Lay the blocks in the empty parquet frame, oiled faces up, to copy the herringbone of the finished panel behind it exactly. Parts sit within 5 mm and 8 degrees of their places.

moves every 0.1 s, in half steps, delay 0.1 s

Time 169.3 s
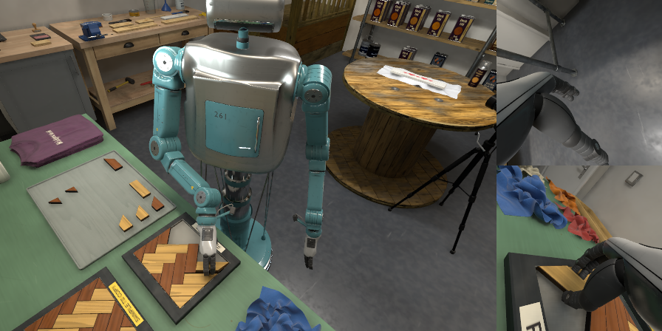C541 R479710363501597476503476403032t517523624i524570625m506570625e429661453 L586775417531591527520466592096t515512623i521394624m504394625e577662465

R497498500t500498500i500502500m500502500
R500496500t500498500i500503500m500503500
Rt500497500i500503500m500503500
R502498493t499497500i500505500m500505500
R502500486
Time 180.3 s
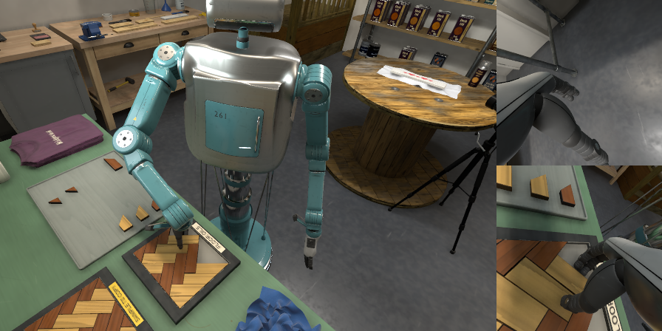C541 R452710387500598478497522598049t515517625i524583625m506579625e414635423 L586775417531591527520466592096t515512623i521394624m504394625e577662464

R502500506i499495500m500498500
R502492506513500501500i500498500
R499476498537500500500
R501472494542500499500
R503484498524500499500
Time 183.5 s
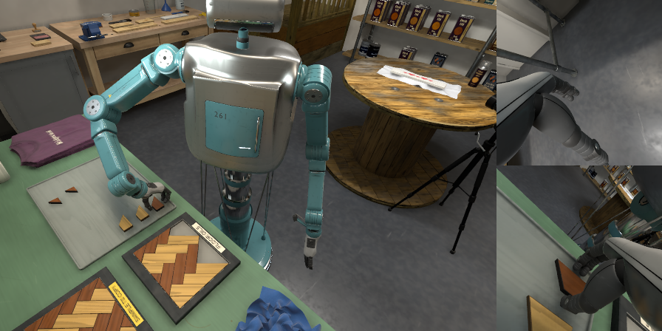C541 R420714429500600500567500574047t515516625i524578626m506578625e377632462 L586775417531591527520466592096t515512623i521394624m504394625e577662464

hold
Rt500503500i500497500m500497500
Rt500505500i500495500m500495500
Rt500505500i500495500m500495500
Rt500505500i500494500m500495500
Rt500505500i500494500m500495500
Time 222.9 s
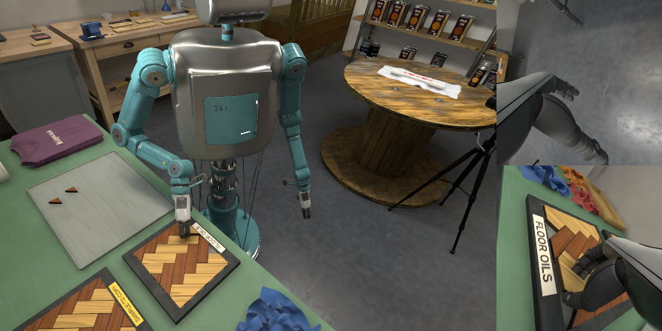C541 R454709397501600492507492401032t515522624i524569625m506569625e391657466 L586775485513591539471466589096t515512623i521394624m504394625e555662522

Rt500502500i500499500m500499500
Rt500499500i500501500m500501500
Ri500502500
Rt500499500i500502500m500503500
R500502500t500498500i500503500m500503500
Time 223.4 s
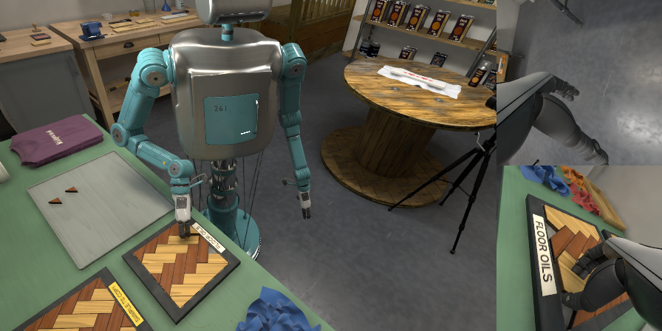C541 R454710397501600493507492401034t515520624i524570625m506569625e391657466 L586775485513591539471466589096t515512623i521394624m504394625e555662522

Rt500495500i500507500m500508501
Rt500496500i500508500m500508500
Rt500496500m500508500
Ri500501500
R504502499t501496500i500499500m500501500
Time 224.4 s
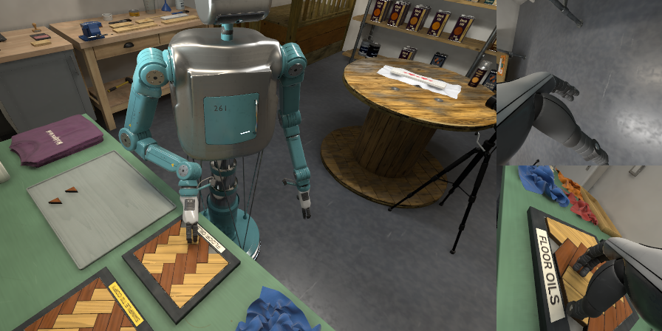C541 R462709392500599484508484402051t503511623i524577625m506577625e399660465 L586775485513591539471466589096t515512623i521394624m504394625e554662522

Rt519507502
R509504498t519511502
R512500503499500498500t521514501
R513492501513502498500t522515501
R508486491530502500500t516513499
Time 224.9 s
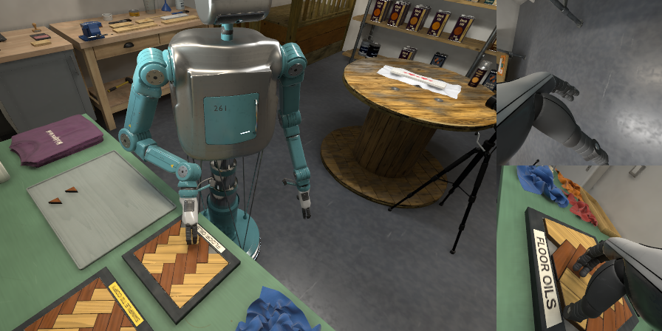C541 R462708392500599485508485402052t511509624i524577625m506577625e399660464 L586775485513591539471466589096t515512623i521394624m504394625e555662522

R502484493527500500500t496502500
Rt490497500
Rt490496500
hold
Rt498502500i500498500m500498500
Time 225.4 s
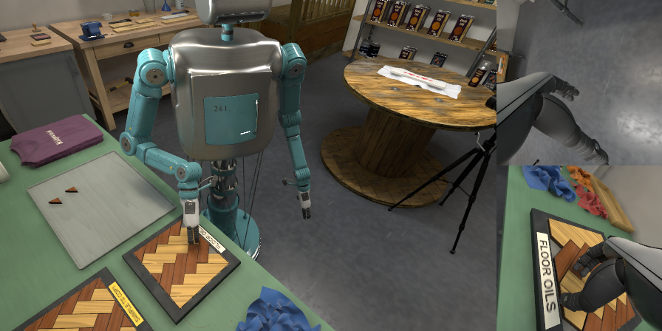C541 R463706391500600500508500400044t517518624i524577625m506577625e401661459 L586775485513591539471466589096t515512623i521394624m504394625e555662522

R500492500t499505500i500495500m500495500
R500482500i500495500
R500478500t500501500i500499500m500499500e496496491
R500478500t500503500i500499500m500499500
Rt500500501i500498500
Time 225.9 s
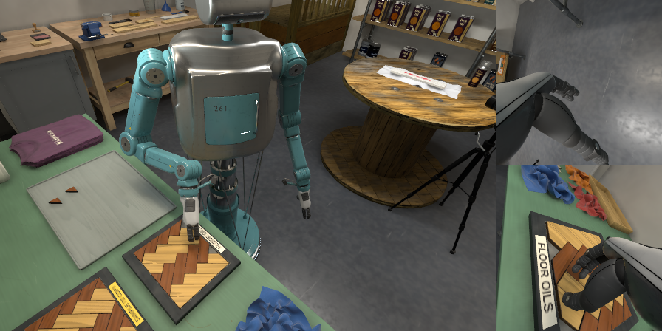C541 R463703391500600500508500400036t515521624i524572625m506572625e401661458 L586775485513591539471466589096t515512623i521394624m504394625e555662522

R500496500t500501500i500499500
Rt500505499i500497499m500497499
Rt500501500i500499500m500499500
B500500499
B497498491
B492495475
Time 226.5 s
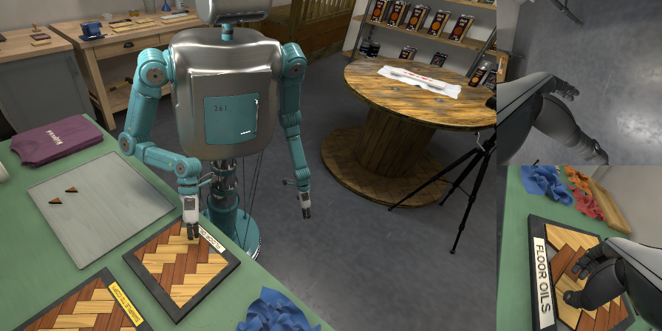C541 R463701391500600500508500400032t515524624i524570625m506570625e400661458 L586775485513591539471466589096t515512623i521394624m504394625e555662521

B488491458
B484489446
B483488441
B483489443
B486491453
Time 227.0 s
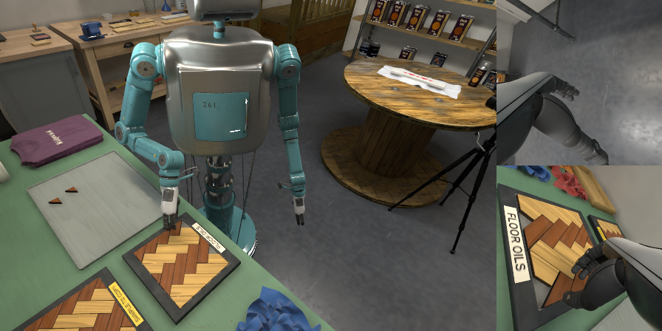C541 R440702401500600500491500400032t515523625i524570625m506571625e389660476 L577775474519591537486466593096t515512623i521394624m504394625e552662515

B491494469
R502500499501500502500 B497498487
hold
hold
hold
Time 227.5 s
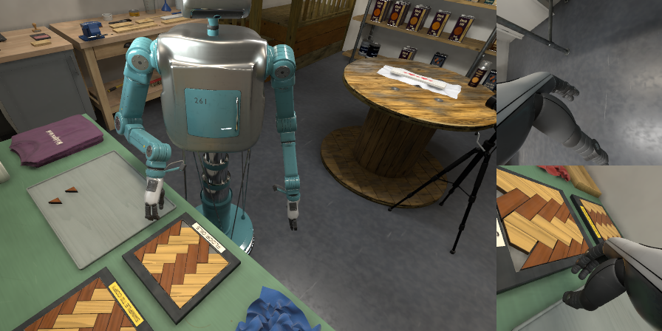C541 R427701409500600500481500402032t515523625i524570625m506571625e385661489 L571775467523591535496466594096t515512623i521394624m504394625e550662511

hold
hold
hold
R485500503500512500500
R465500506500526500500
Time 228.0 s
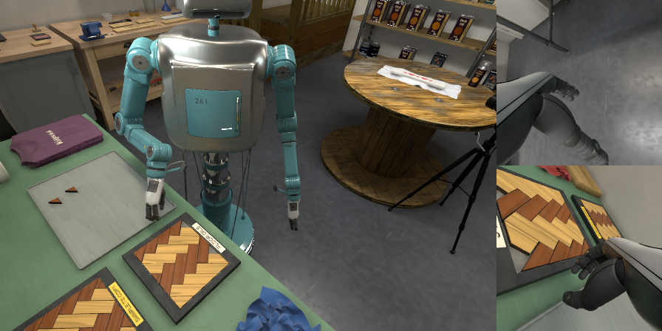C541 R428701409500600500482500402032t515523625i524570625m506571625e385661488 L571775467523591535495466594096t515512623i521394624m504394625e550662511

R441500511500546500500
R421500514500564500500
R404500518500576500500
R395500520498582501500e526506518
R393500519500584503500e526508505
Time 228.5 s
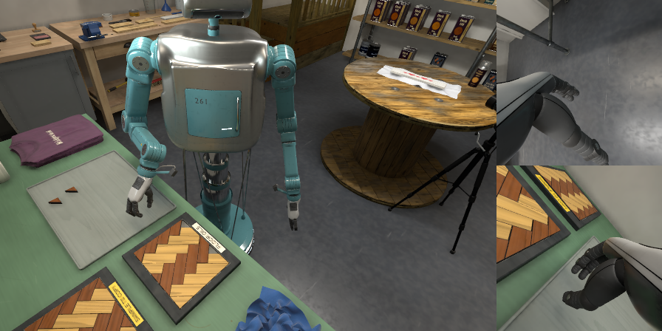C541 R411701412501600500440501420032t515523625i524570625m506571625e389662495 L571775467523591535495466594096t515512623i521394624m504394625e550662511

R393500519501584502500e528510491
R394500518501586502500e529510481
R394500521501586502500
R393500519501586502500
R393502519501584502500
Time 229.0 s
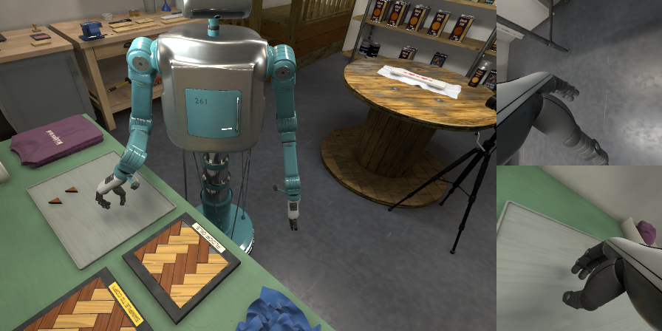C541 R383701417501600500401501485032t515523625i524570625m506571625e396664493 L571775467523591535495466594096t515512623i521394624m504394625e550662511

R393500519501584502500
R393500519501584502500e489494431
R393500516501586502500e483488423
R391498518501586502500e488480412
R393498519501584502500e485472405
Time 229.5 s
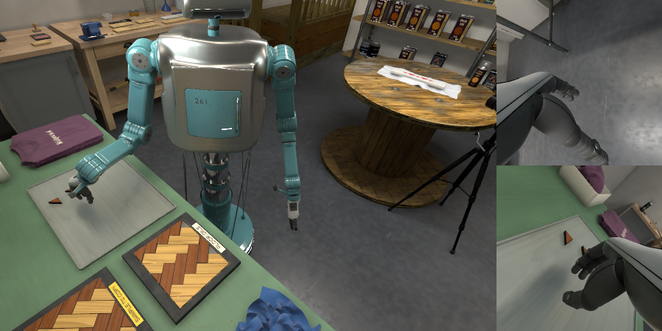C541 R354702422500600500419500558032t515523625i524570625m506571625e396663477 L571775467523591535495466594096t515512623i521394624m504394625e550662511

R395500520501582502500e469458401
R399508517500578503500e458444399
R409518515498572501500e442432411
R433528510500554500500
R456530508501536502500
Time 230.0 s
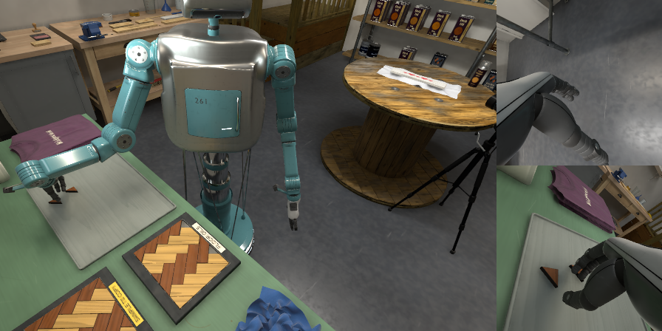C541 R330703427500600500473500596032t515523625i524570625m506571625e386651452 L571775467523591535495466594096t515512623i521394624m504394625e550662510

R478520504500518503500
hold
hold
R500500500500500500500
hold
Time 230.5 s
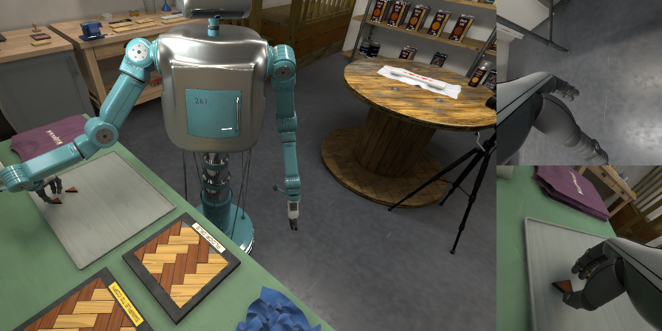C541 R322708428500600500496500600032t515523625i524570625m506571625e378643447 L571775467523591535495466594096t515512623i521394624m504394625e550662511

hold
R498514501
R498528501
R500530500
R502522499
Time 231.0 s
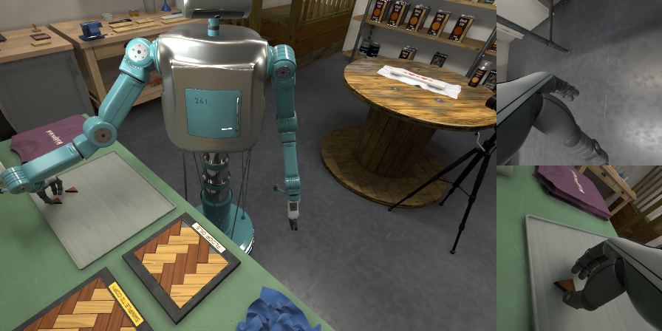C541 R322711428500600500496500600032t515523625i524570625m506571625e377642447 L571775467523591535495466594096t515512623i521394624m504394625e550662511

R500510500
hold
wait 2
Rt500503500i500497500m500498500
Rt500506500i500495500m500496500
Ri500495500m500496500
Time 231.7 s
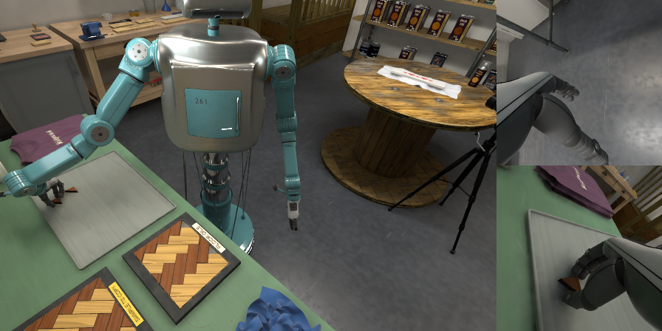C541 R322713428500600500496500600031t515524625i524570625m506570625e376641446 L571775467523591535495466594096t515512623i521394624m504394625e550662511

Rt500505500i500495500m500496500
Rt500505500i500495500m501496500
Rt500505500i500495500m501496500
Rt500505500i500495500m500496500
Rt500502499i500499500m499500500
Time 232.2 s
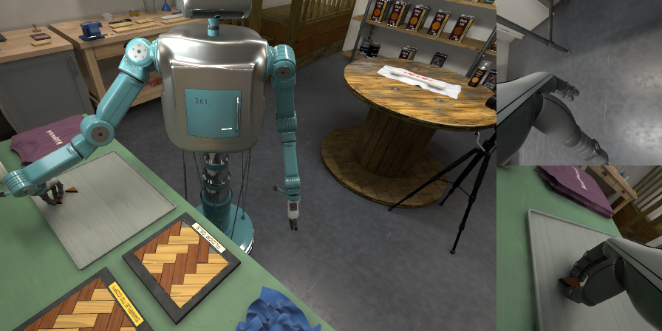C541 R322713428500600500496500600017t515531625i524562626m507564625e376641446 L571775467523591535495466594096t515512623i521394624m504394625e550662511

R500502500t500506498i499498499m500498499
hold
R500498500t501507498i499496499m500497499
R500484500
R500468500t501506499
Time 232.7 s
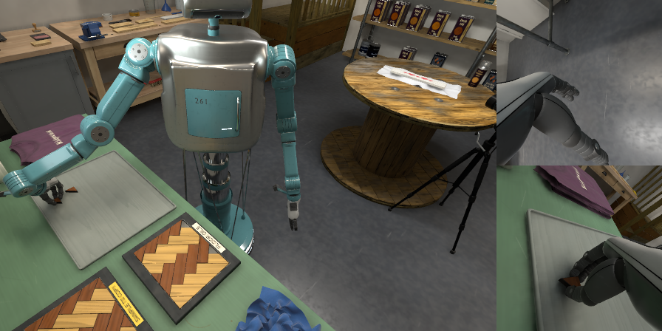C541 R322713428500600500496500600015t515533624i524561626m507563625e376641446 L571775467523591535495466594096t515512623i521394624m504394625e550662511

R500462500
R500462500
R500464500
R500466500
R500480500
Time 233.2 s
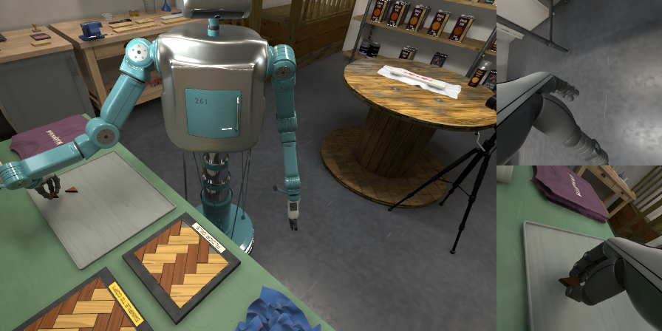C541 R322704428500600500496500600015t515532625i524561626m506563625e379644448 L571775467523591535495466594096t515512623i521394624m504394625e550662511

hold
R500500500
hold
B501501500
B505506500
B514514500
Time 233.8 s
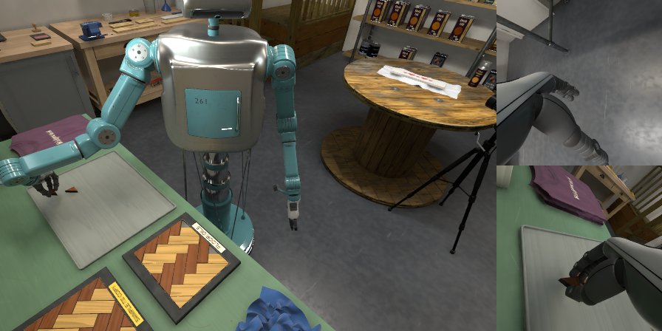C541 R322702428500600500496500600015t515532625i524561626m506563625e379645448 L571775467523591535495466594096t515512623i521394624m504394625e550662510

B524524501
B533533501
B538540501
B541542500
B541542500
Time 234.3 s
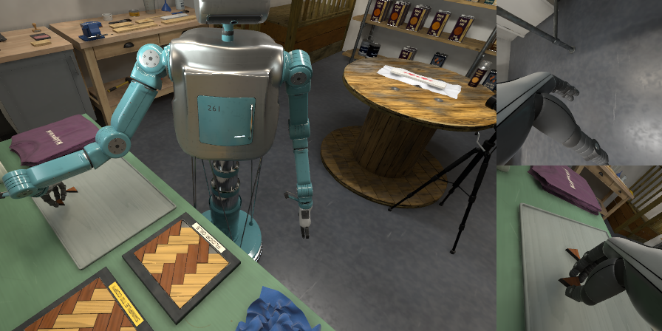C541 R337702414500600500496500600015t515532625i524561626m506563625e394645434 L586775454523591535495466594096t515512623i521394624m504394625e565662497

B538539501
B533533501
B525526500
B516516500
B506506500
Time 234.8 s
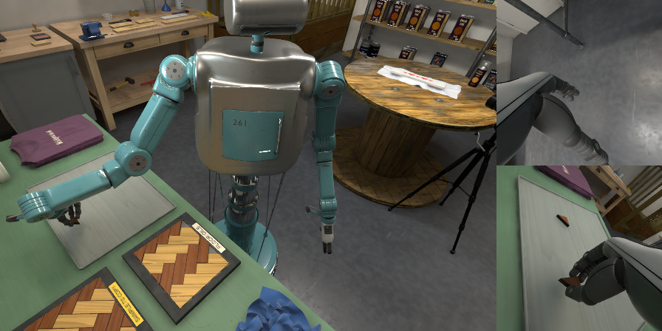C541 R358701395500600500495500600015t515532625i524561626m506563625e415645415 L608775435522591535495465594096t515512623i521394624m504394625e586662479

hold
hold
hold
hold
hold
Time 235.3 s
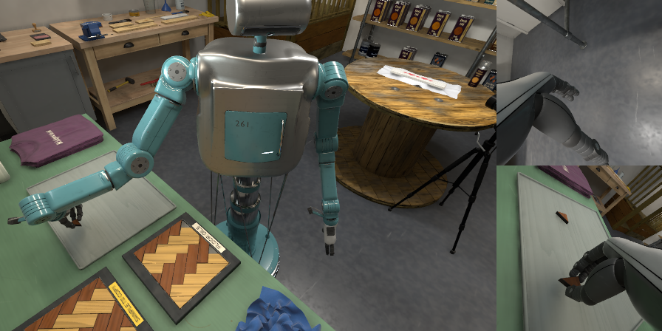C541 R359702395500600500495500600015t515532625i524561626m506563625e417645414 L609775434523591535495466594096t515512623i521394624m504394625e587662477

hold
R519500499500490500500
R544500492500476500500e557538513
R576500489500458500500e593556526
R601500488500442500500
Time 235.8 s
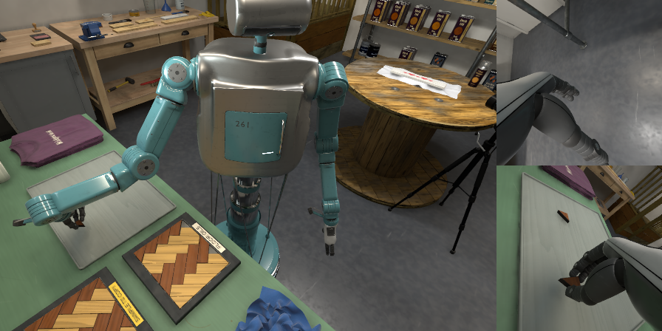C541 R364702394500600500487500599015t515532625i524561626m506563625e422649415 L609775434522591535495466594096t515512623i521394624m504394625e587662477

R622500487500432500500
R631500483500426500500
R635500481500424500500e568540596
R636500482502424499500e530530605
R635502485502424499500e509520597
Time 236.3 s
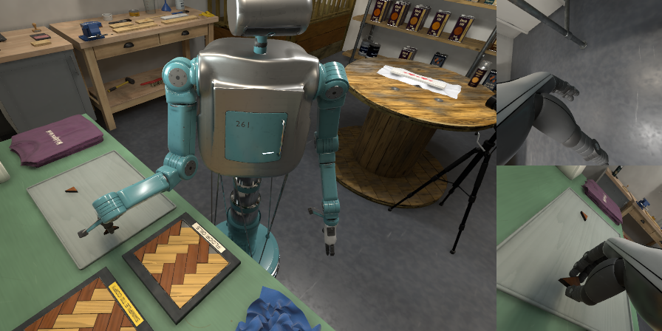C541 R395701389499600499433500574015t515532625i524561626m506563625e449663433 L609775434522591535495466594096t515512623i521394624m504394625e587662477

R637504484502424499500e508512581
R639504483502424499500e506506565
R636502482500424497500e499502550
R633502482500422497500e496500538
R634502483500422497500e500500527
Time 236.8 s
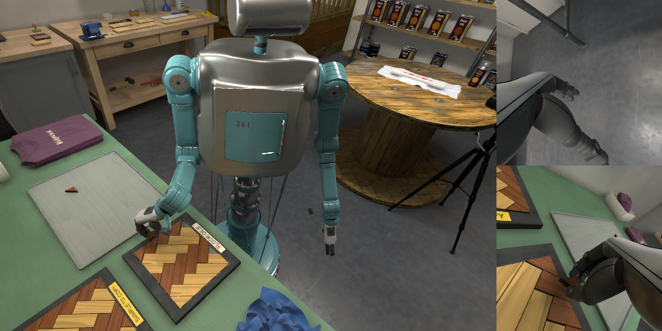C541 R431701385499600500401499514015t515532625i524561626m506563625e451666454 L609775434522591535495466594096t515512623i521394624m504394625e588662477

R636502482499422498500e505500516
R636502482500424500500e505500506
R627508484500428500500e502500496
R614514486500434497500e501500492
R586522489500450497500e500500493
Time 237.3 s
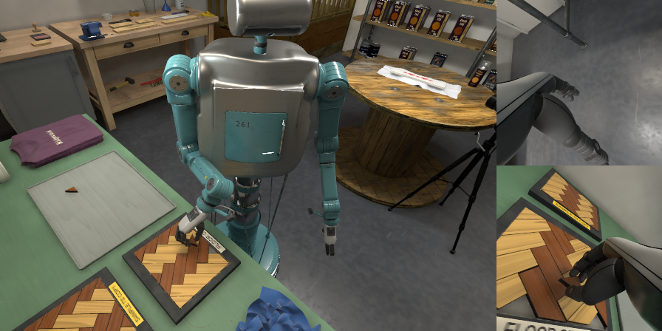C541 R466701380499600500415499447015t515532625i524561626m506563625e452666457 L609775434522591535495466594096t515512623i521394624m504394625e588662477

R558526492500466500500
R529520496500482500500
R509508498
hold
hold
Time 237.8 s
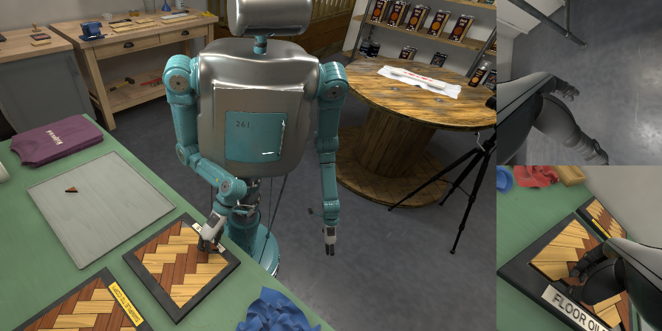C541 R480706379500600500432500426015t515532625i524561626m506563625e452666455 L609775434522591535495466594096t515512623i521394624m504394625e588662477

hold
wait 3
R500510500500498500500
R503516500500496500500
R503516500e490500497
R502512499e486500491
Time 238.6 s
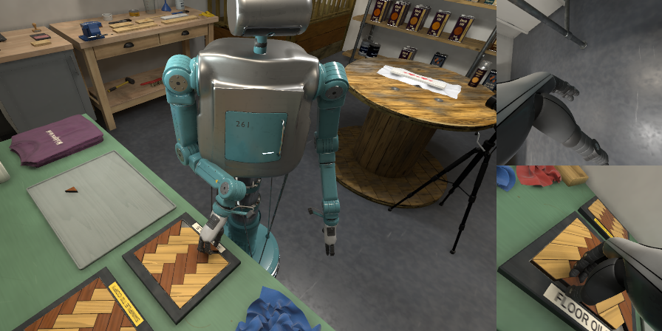C541 R480708379500600500433500425015t515532625i524561626m506563625e452666456 L609775434522591535495466594096t515512623i521394624m504394625e588662477

R500508497498500501500e485500489
R499504498495500504500e486500491
R500504500494500505500
R501504502492500506500
hold
